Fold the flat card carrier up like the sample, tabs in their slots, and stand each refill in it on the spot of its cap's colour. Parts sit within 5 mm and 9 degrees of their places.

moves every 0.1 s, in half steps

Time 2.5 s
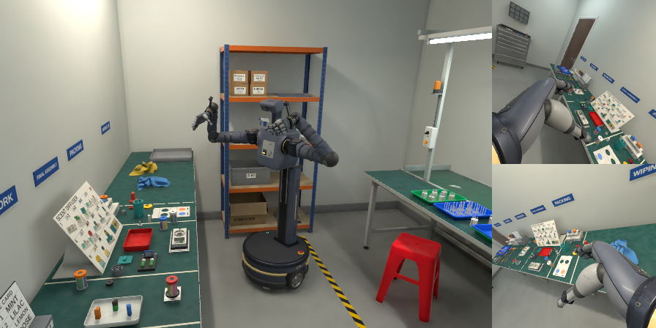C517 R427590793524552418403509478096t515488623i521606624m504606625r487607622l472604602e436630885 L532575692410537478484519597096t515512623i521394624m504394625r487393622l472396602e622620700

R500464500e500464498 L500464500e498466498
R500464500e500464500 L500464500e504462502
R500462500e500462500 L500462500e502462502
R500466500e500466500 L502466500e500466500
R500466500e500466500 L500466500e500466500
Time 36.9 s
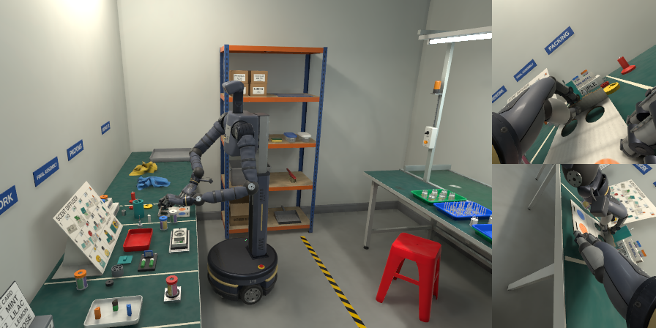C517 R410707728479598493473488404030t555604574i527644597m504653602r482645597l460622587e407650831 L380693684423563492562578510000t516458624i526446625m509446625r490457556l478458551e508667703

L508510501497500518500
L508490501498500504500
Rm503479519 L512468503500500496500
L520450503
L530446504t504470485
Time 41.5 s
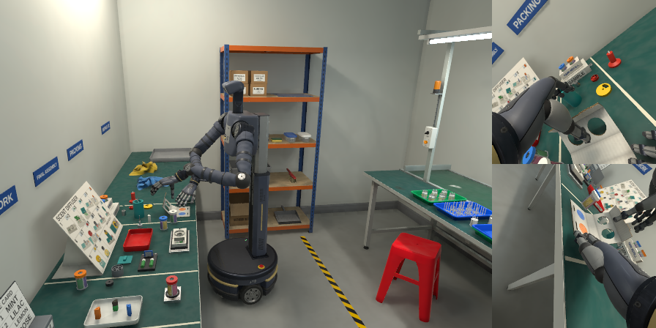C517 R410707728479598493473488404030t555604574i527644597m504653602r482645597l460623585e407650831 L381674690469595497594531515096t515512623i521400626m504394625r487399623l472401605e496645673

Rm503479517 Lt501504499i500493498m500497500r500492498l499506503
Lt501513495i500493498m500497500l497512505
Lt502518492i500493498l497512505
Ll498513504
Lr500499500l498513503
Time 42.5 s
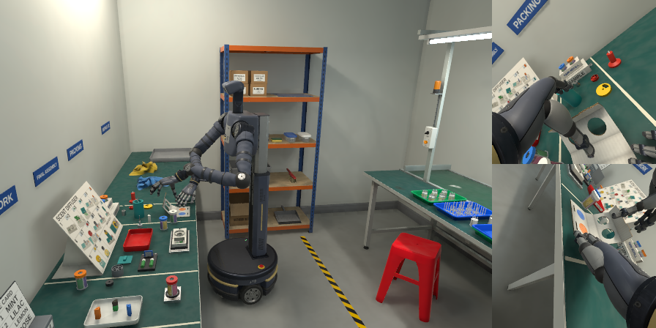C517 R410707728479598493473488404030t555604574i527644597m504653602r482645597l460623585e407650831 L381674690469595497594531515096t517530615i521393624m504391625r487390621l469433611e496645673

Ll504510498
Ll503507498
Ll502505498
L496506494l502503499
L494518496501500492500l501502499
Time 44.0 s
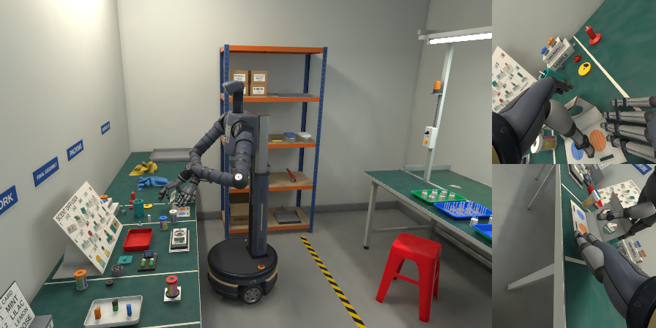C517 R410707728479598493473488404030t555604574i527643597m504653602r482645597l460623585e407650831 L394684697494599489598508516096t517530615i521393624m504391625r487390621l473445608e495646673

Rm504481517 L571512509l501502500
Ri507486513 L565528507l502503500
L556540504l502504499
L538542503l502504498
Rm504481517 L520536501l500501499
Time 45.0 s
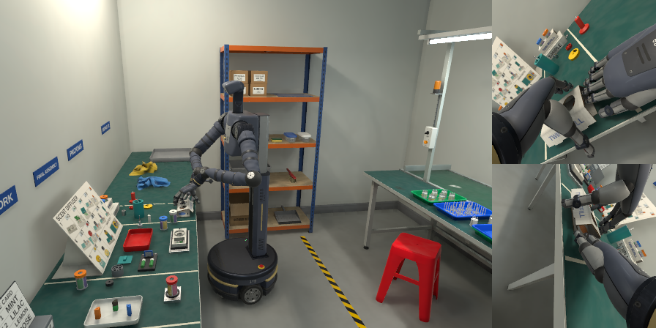C517 R410707728479598493473488404030t555604574i527644597m504653602r482645597l460623585e407650831 L412692700494599489598508516096t517530615i521393624m504391625r487390621l472445608e511643672

Ll501497501
Rm503479518 Lt499498501l501498501
Lt498488506l501500501
Lt498482508
Ri507485513 Lt496486506
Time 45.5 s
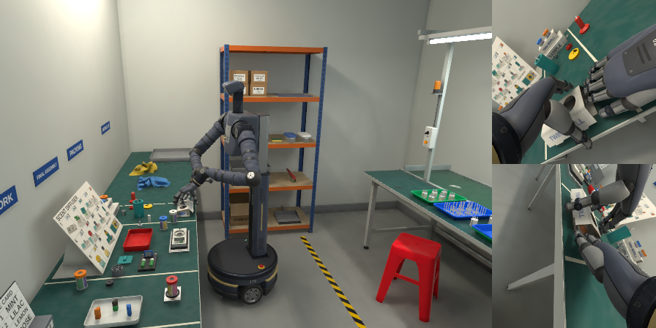C517 R410707728479598493473488404030t555604574i527644597m504653602r482645597l460623585e407650831 L412692700494599488598508516096t515517621i521393624m504391625r487390621l472443609e511643672

Lt496477506
Lt495476505
Rm503478519 Lt498475504l501502499
Lt499476501
Lt500475500
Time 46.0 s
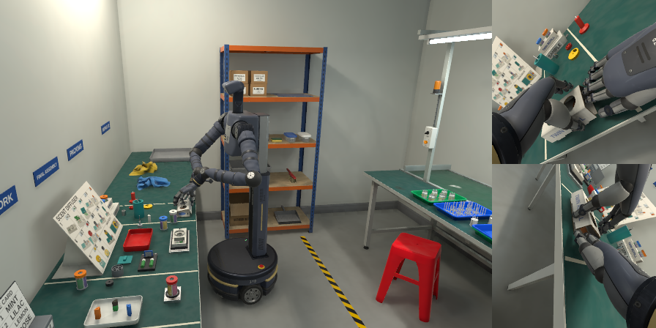C517 R410707728479598493473488404030t555604574i527643597m504653602r482645597l460623585e407650831 L412692700494599489598507516081t510488627i521393624m504391625r487390621l472444609e511643672

Rm504479518 Lt501475498l501502499
Ri506485513 Lt502476497l502503498
Lt504477497l503504498
Lt505479496l504506498
hold
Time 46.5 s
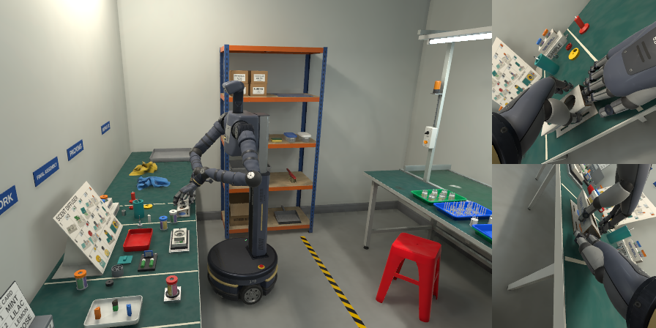C517 R410707728479598493473488404030t555604574i527643597m504653602r482645597l460623585e407650831 L412692699494599488599508515064t512471626i521393624m504391625r487390621l474445608e511643672

hold
hold
Ri507486513
hold
Rm504480518
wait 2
Rm504480518
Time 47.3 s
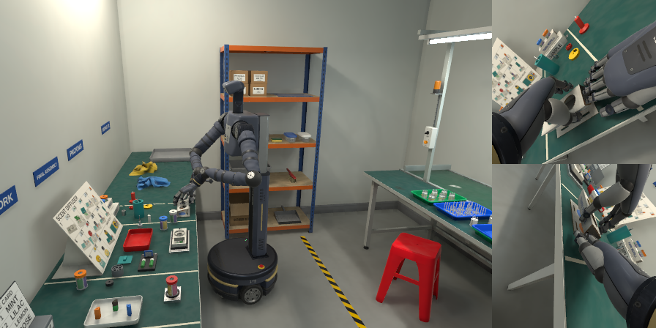C517 R410707728479598493473488404030t555604574i527644597m504654602r482645597l460623585e407650831 L412692699494599487599508515063t513470626i521393624m504391625r487390621l474445608e511643672

Lt502509499l499500500
Ri506485513 Lt503508499
Rm504479518 Lt504508499l499500501
Lt503508499l500501501
Rm503479517 Ll501502500
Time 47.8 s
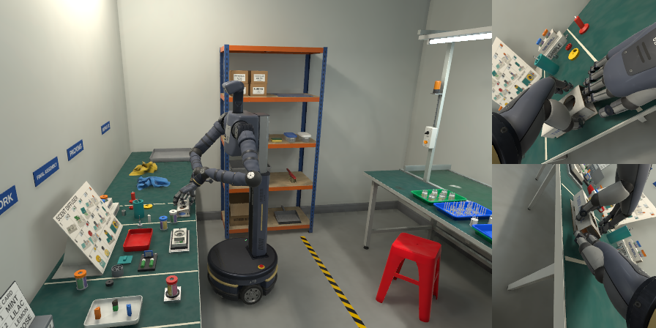C517 R410707728479598493473488404030t555604574i527643597m504653602r482645597l460623585e407650831 L412692700494599488599507516076t515483625i521393624m504391625r487390621l473446609e511643672

Rm504480517 Lt500503499
Rm504480516
Ri507486512
hold
hold
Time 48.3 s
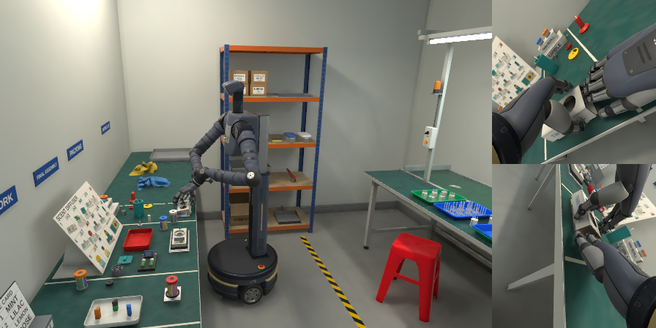C517 R410707728479598493473488404030t555604574i527643597m504653602r482645597l460623585e407650831 L412692700494599489598507516081t515488624i521393624m504391625r487390621l473447608e511643672

Rm503479517 L492504495
Ri506486513m503479518 L488504495
L486504495
L486504495
Rm504479518
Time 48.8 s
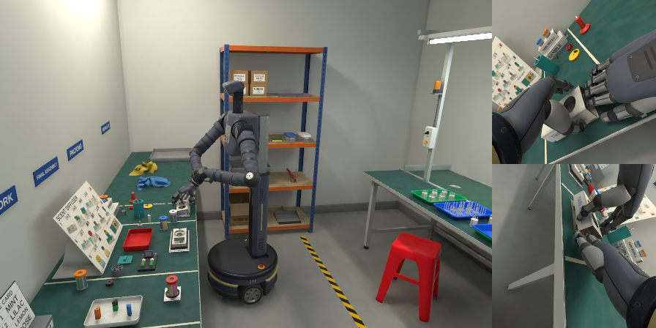C517 R410707728479598493473488404030t555604574i527644596m504653601r482645597l460623585e407650831 L410692699494599489598507516082t515489624i521393624m504391625r487390621l473448608e509644672

hold
hold
Rm504479519 Lt500486500l500496500
Lt496484500l500495500
Lt494485499l500495500
L494506494t493489499l501497501
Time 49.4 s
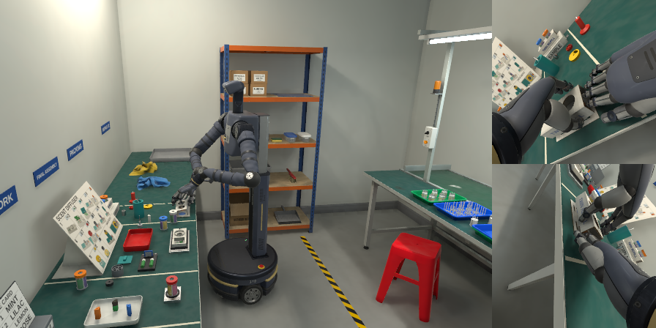C517 R410707728479598493473488404030t555604574i527644596m504654602r482645597l460623585e407650831 L410692700494599489598507516073t512480625i521393624m504391625r487390621l472442608e509644672

Rm504479518 Lt494492498l502501501
Rm504480518 Ll502503500
Ri507485514 Lt500495499l501504500
hold
Rm504479518 L498506494
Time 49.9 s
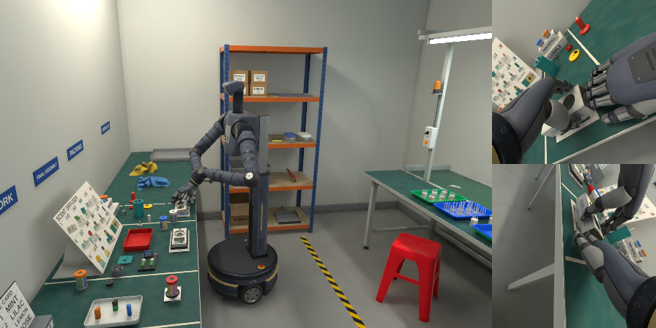C517 R410707728479598493473488404030t555604574i527644597m504654602r482645597l460623585e407650831 L409692699494599489598508516071t508478624i521393624m504391625r487390621l473443609e509644672

hold
hold
Rm504480517
L500510496
L504514496
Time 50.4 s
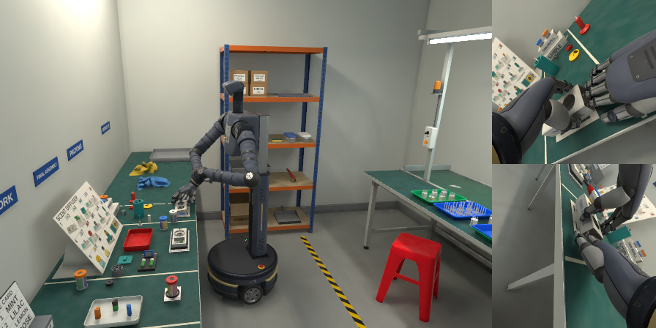C517 R410707728479598493473488404030t555604574i527643597m504653602r482645597l460623585e407650831 L410693699494599488598508516071t508478624i521393624m504391625r487390621l473443609e509644672

Ri506486513 L504518496
L500520496
L498518496
Ri507486512 Lt506496500
Lt508496500i501497499
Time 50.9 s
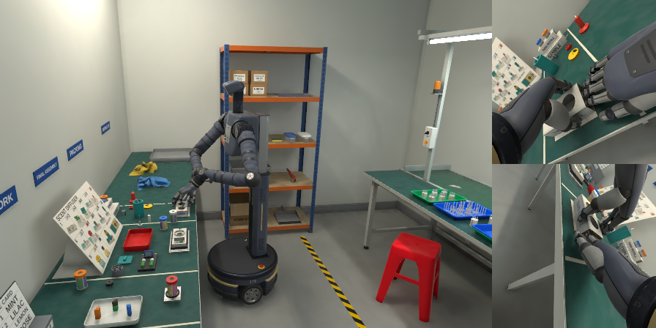C517 R410707728479598493473488404030t555604574i527644597m504654602r482645597l460623585e407650831 L410694699494599487598508516072t510478625i521393624m504391625r487390621l473444609e510644673

Lt509496500i501496498
Ri506486513 Li501497499
Rm504479517 Lt507509502i500499500
Lt506506502
Li500501500
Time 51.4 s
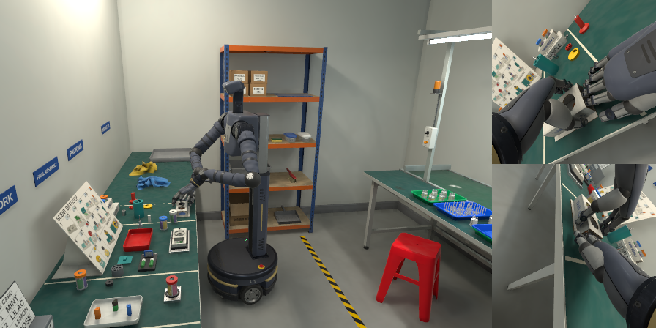C517 R410707728479598493473488404030t555604574i527644596m504653601r482645597l460623585e407650831 L410694699494599487598508516079t520485627i522390623m504391625r487390621l473445609e510644673

Lt498508501
Ri506485513m504478518 Lt495509500
Lt495507500i500503501
hold
Rm504479518 Lt498501500
Ri506485513 Lt499500500i500502501
hold
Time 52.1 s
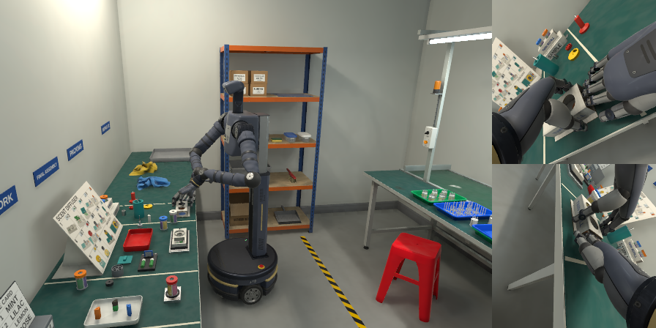C517 R410707728479598493473488404030t555604574i527643597m504653602r482645597l460623585e407650831 L410694699494599487598508516086t515493627i522394624m504391625r487390621l473445609e510644673

Ri506485514m504478519 Li500500501
Li500498500
Rm504479518 Li500497499
R501538512 Li500496498
R501528512 L500518496i500497499
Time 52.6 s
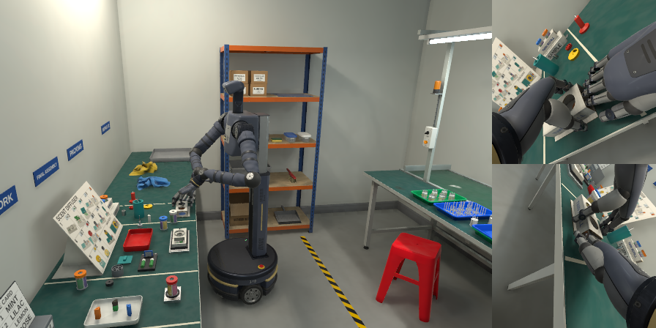C517 R410707728479598494473488404030t555604574i527643597m504653602r482645597l460623585e407650831 L410694699494599487598508516087t515493627i522392623m504391625r487390621l473445609e510644673

R501514512 L500520496i500499500
R503500512
R505490516i505487511m502481516e481478483
R504488524i503488510m502483514e482478495 Ll499499501e500496496
R503482536514500497500i503492506m501486510e483482515 L504518500
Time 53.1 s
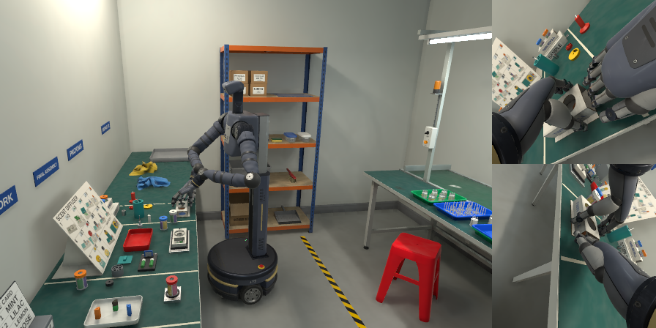C517 R411702731481598501473496404017t555604574i532631608m507640615r482645597l460623585e404647831 L410694699493599487598509516088t515493627i522391623m504391625r487390621l474447608e509644673

R506472552i500498501m500491506e480484534
R511460563i495508494m499497502 L504510500
R513448567i494511491m498512491 L504496500
R513448561i495510492m498516487 L500474498
R512456551i498507493m498515488 L494446498t500501500
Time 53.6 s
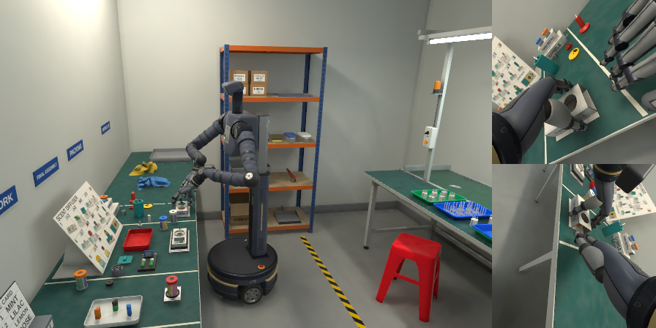C517 R414691747482598504473499404022t555603574i528639602m505642613r482645597l460623585e399643844 L410691699495599489598507516088t515493627i522391623m504391625r487390621l474446609e509643671

R509470535t500501500i499505494m499510491 L496448500t500507499
R503488518m500506493 L498474500t500509498
Rm500501498 Lt500509498
Rm500500499 Lt500507498
Rm500499500
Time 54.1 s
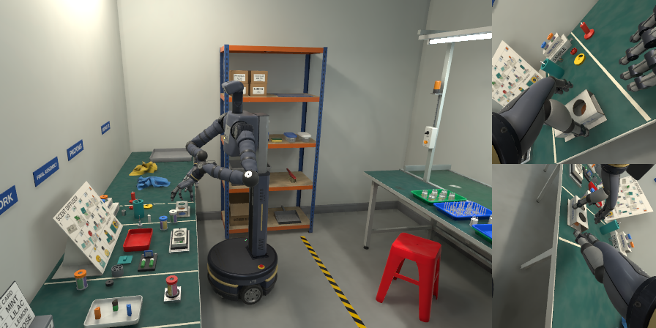C517 R415687752482598505473500404027t555604574i527643597m504649607r482645597l460623585e399641847 L409685699495599489598507516096t515503625i522391623m504391625r487390621l474446609e508641670

Rm500504495
L500500502
Rm500506493 L500498504t500501500
L502498506
hold
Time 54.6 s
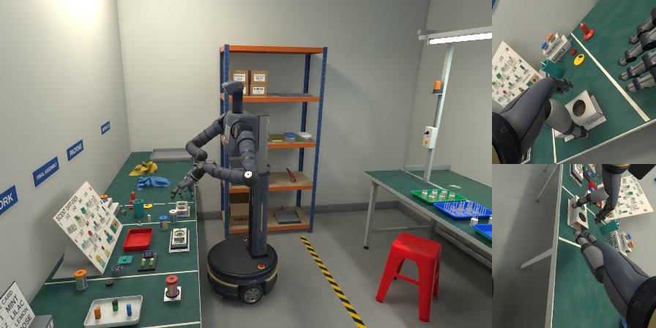C517 R415687752482598505473500404028t555604574i527643597m504651606r482645597l460623585e399641847 L409684699495599489598507516096t515506624i522391623m504391625r487390621l474446609e507641670

R502500500m500499500
L500500500
hold
Rm500506493 Lt500506498i499503501m500503500r500503501l496473502
Ll497455496
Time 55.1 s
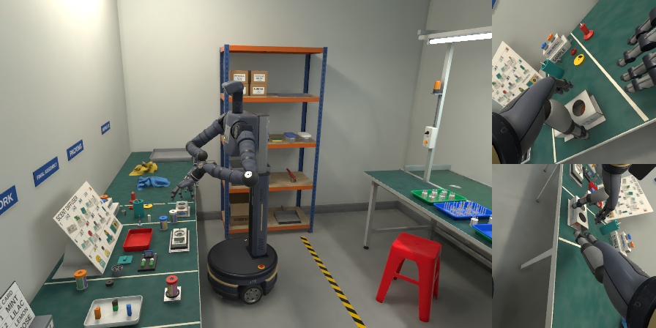C517 R416687752482598505473500404026t555604574i527643597m504648609r482645597l460623585e399641847 L410684700495599489598507516096t515507624i522391623m504391625r487391621l473440610e507641670

Rm500506493
Ll499476492
Rm500499500 Ll501490495
hold
Rm500499500 Ll502497499
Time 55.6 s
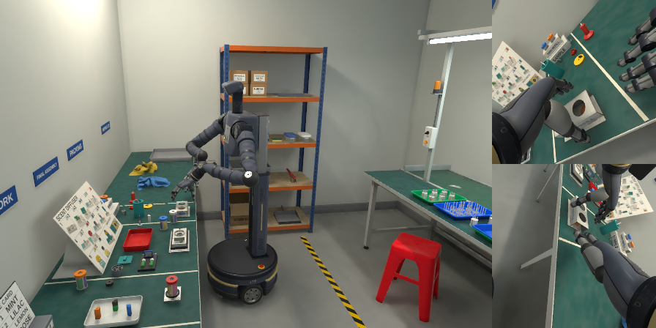C517 R416687752482598505473500404027t555604574i527643597m504648608r482645597l460623585e399641847 L410684699495599489598507516096t515512623i521394624m504393625r487393622l471397603e507641670

Rm500505493
hold
hold
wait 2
Rm500499500
Rm500503496
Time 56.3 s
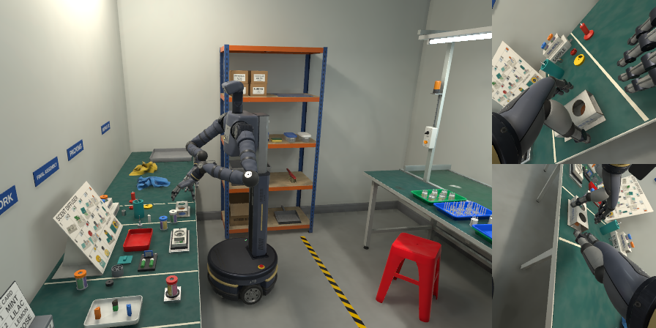C517 R416687752482598505473500404027t555604574i527643597m504650607r482645597l460623585e399641847 L410684699495599489598507516096t515512623i521394624m504393625r487393622l473397603e508641670

hold
hold
hold
L500496500t500498501i500502501m500501500r500501500l500501501
L497476492498502500500t500489502i500510502m500509500r500510500l500508504
L495454482494504498500m500512500r500512500l500509504
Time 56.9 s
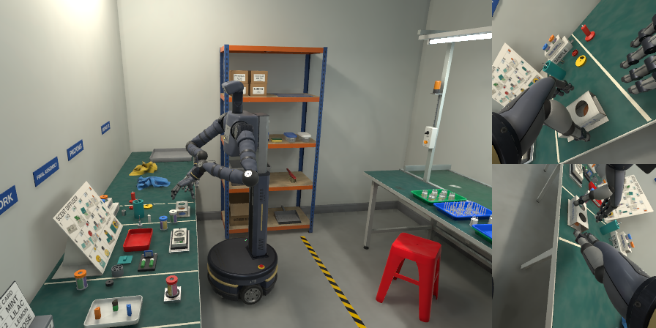C517 R416687752482598505473500404028t555604574i527643597m504650606r482645597l460623585e399641847 L409680698495599488599507515092t515506624i521400626m504399625r487399622l473402605e507640669

L492442467490506499500m500512500r500511500
L486440449486508499500t500495500i500503500m500505500r500505500l500501501
L483460429482512497500i500503500m500503500l500500501
L478484415478516496500r500501500
L477498411476516496500t500498500i500499500
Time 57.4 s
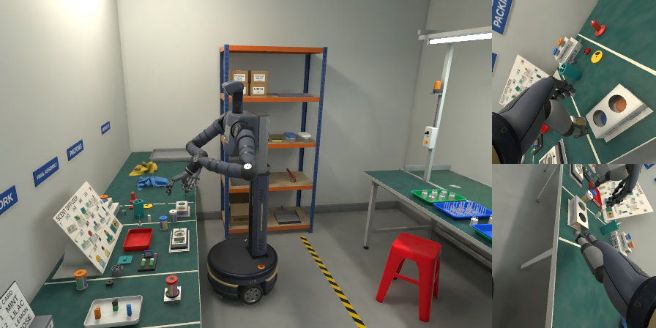C517 R416687752482598505473500404028t555604574i527643597m504650606r482645597l460623585e399641847 L404670680495596472600506503077t515499624i521407626m504408625r487407622l473407608e505629662

L477500411476516498500t500493500i500501500m500502500
L477502411476516498500t500498500i500499500m500501500
L477502411474516498500t500502500i500502499m500499500
L477500411474516498500m500499500
L478500413476516498500
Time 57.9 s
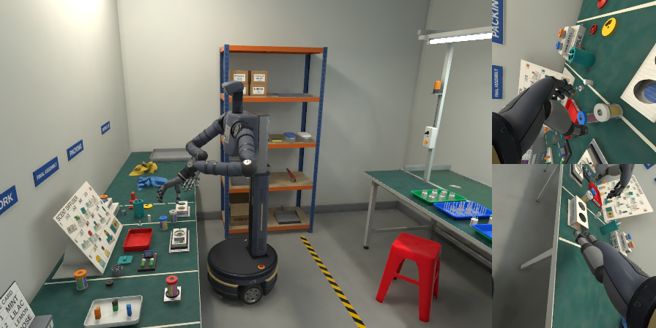C517 R416687752482598505473500404028t555604574i527643597m504650606r482645597l460623585e399641847 L398670654491587451599502486076t515498625i521408625m504408625r487407622l473408608e504623659

L480502425480514499500
L486502443484510499500
L494500470
L497498492498502500500
hold
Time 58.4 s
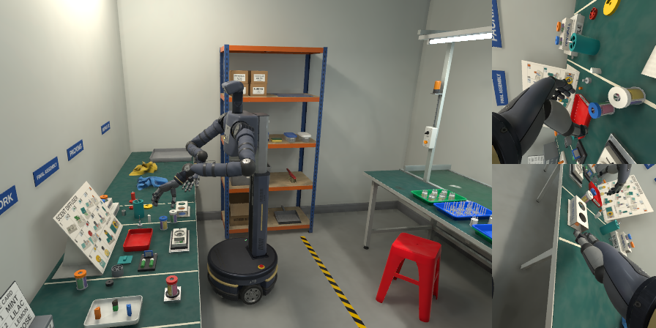C517 R416687752482598505473500404028t555604574i527643597m504650606r482645597l460623585e399641847 L395670644489582444598500480076t515499625i521408625m504408625r487407622l473408608e503622658

hold
L499526492t500497500i500506500m500504500r500504500l499505501
L501552482t500490500i500507500m500505500r500510500
L499558482i500507500m500505500r500505500l499505501
L499550484t500496500i500505500m500505500r500505500l499500499
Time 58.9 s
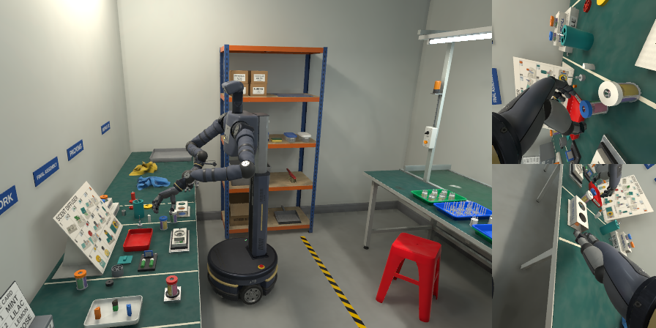C517 R416687752482598505473500404028t555604574i527643597m504650606r482645597l460623585e399641847 L395680640489582444598500480061t515490625i521415625m504413625r487414622l473417611e502625660

L499542490t500498500m500505500r500503500l499498499
L499532492m500501500l499498498
L500518496t501492500i500504501m500501500
L500506500t500499500i500502500m500501500
Lt500493499i500504500m500504500
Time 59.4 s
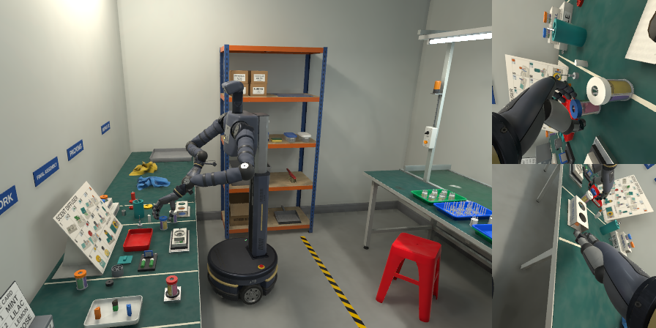C517 R416687752482598505473500404028t555604574i527643597m504650606r482645597l460623585e399641847 L395686639489582444598500480053t515486625i521420625m504416625r487417622l472415609e501628661

Lt500503500i500498500m500502500
Lt500503500
hold
L500498498
hold
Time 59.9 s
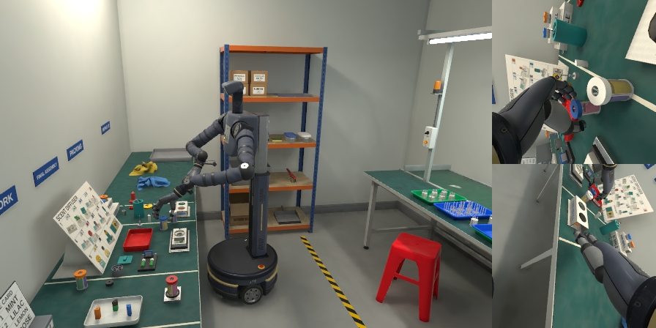C517 R416687752482598505473500404028t555604574i527643597m504650606r482645597l460623585e399641847 L395686639489582444598500480056t515488624i521418625m504418625r487417622l472415609e501628661

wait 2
Lt500492500i500508500m500508500r500508500l500510500
Lt500488500i500512500m500512500r500512500l500513500
Lt500488500i500512500m500512500r500512500l500512500
Lt500498500i500501500m500501500r500506500l500504500
Lt500493498i500502499m500500499r500503500l500502500
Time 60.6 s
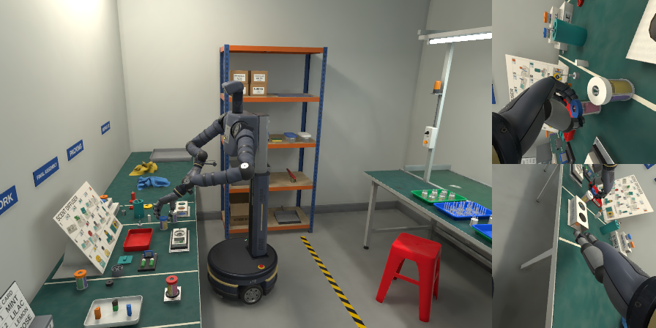C517 R416687752482598505473500404028t555604574i527643597m504650606r482645597l460623585e399641847 L395686639489582444598500480038t515480625i521427626m504428626r487430622l472428609e501628661

Lt501486497i500506499m500502499
Lt501484496i500509498m500505498
Lt501486497r500501500
Lt501485497i500511498m500508498r500503500l500502500
Lm500507499
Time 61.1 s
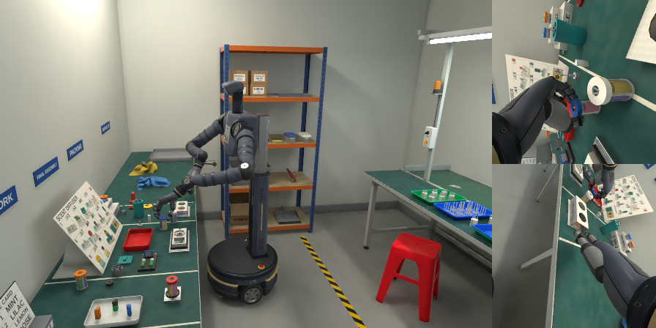C517 R416687752482598505473500404028t555604574i527643597m504650606r482645597l460623585e399641847 L395686639489582444598500480035t515477624i521427625m504427625r487432622l472429609e501628661

Ll500502500
hold
hold
L502472504500502500500
L505442510500504500500
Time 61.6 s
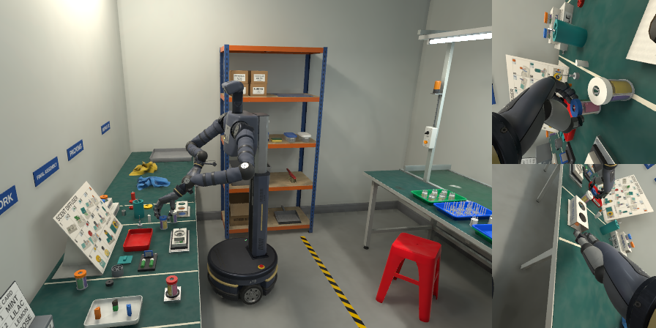C517 R416687752482598505473500404028t555604574i527643597m504650606r482645597l460623585e399642847 L395684639488582444598500479035t515478624i521428625m504428625r487434622l472431609e502627660

L505414512500506500500
L507402520500508500500
L515408537500516500500
L522426557500526500500
L529456570500532500500
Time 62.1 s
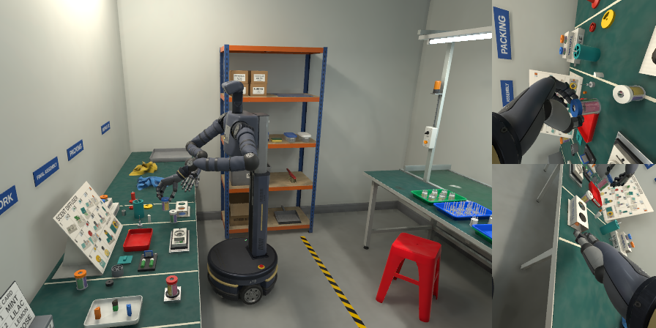C517 R416687752482598505473500404028t555604574i527643597m504650606r482645597l460623585e399641847 L398660647480582446594500466035t515478624i521428625m504428625r487434622l472431609e508612656

L532484580500536500500
L532500582502538498500
L532504582502538498500
L532514582500538500500
L532524580500536500500
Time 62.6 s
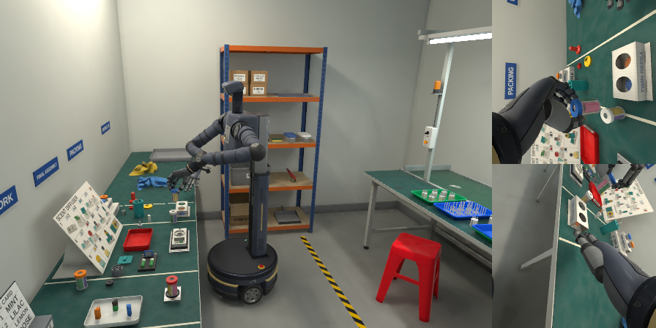C517 R416687752482598505473500404028t555604574i527643597m504650606r482645597l460623585e399641847 L406659670463582455576499436035t515478624i521428625m504428625r487434622l472431609e515599655

L527528568502530500500
L520526551502524500500
L510518527
L503506510500504500500
hold
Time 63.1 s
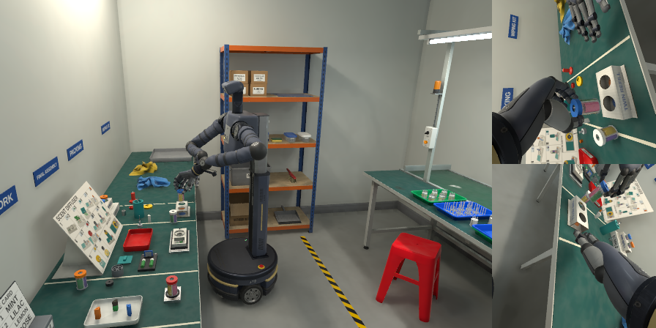C517 R416687752482598505473500404028t555604574i527643597m504650606r482645597l460623585e399641847 L410665682456582463564500423035t515478624i521428625m504428625r487434622l472431609e516598655

hold
L498510496506500494500
L496520494509500489500
L493528492513500487500
L493532492515500485500
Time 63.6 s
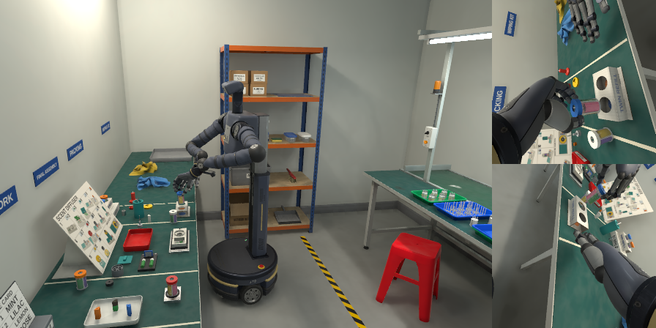C517 R416687752482598505473500404028t555604574i527643597m504650606r482645597l460623585e399641847 L410669681462587469564500423035t515478624i521428625m504428625r487434622l472431609e515603655

L496532496511500487500
L496530498507500491500
L496524496
L498518496498500500500
L502518502492498507500
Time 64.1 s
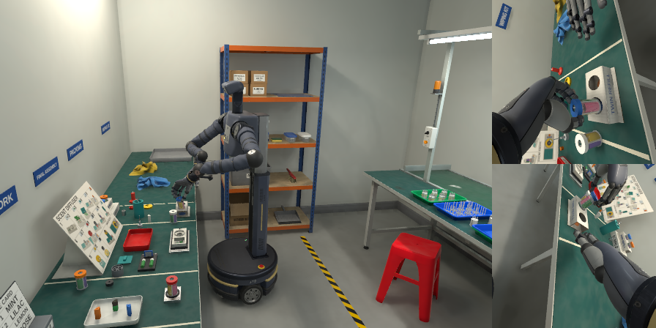C517 R416687752482598505473500404028t555604574i527643597m504650606r482645597l460623585e399641847 L409676680468591474564500423035t515478624i521428625m504428625r487434622l472431609e512609655

L509520507489498513500
L513522509487500515500
L513522509489502515500
L509522507493502511500
L504522506496500506500
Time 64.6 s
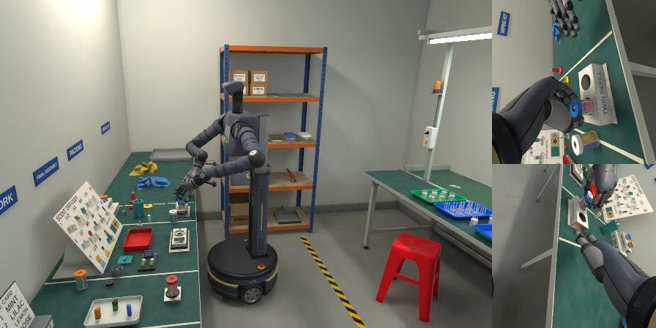C517 R416687752482598505473500404028t555604574i527643597m504650606r482645597l460623585e399641847 L411682682457583465563501423035t515478624i521428625m504428625r487434622l472431609e515610656

L502518502498500502500
L500512500
L500506500
hold
hold
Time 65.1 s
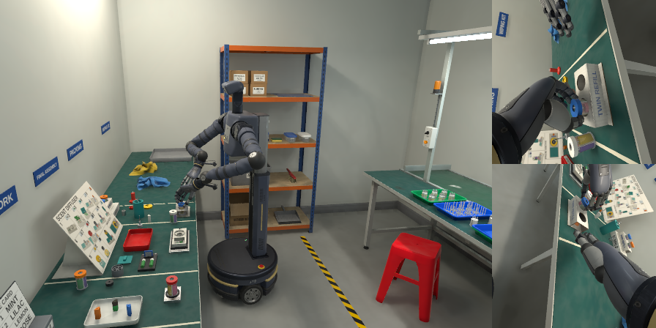C517 R416687752482598505473500404028t555604574i527643597m504650606r482645597l460623585e399641847 L411685682456583465563501423035t515478624i521428625m504428625r487434622l472431609e515612657

R497474510 Lt501492499i499505499m500503499
R494446525e481472515 Lt499500500i500501500m500501500
R489428539500504502500e476460526 Lt500501500i500498500m500498500r500498500l500498500
R484422553502508502500 Lt500502500i500497500m500497500r500497500l500497500
R469436568506516506500 L500498500t500503500i500496500m500496500r500495500l500495500
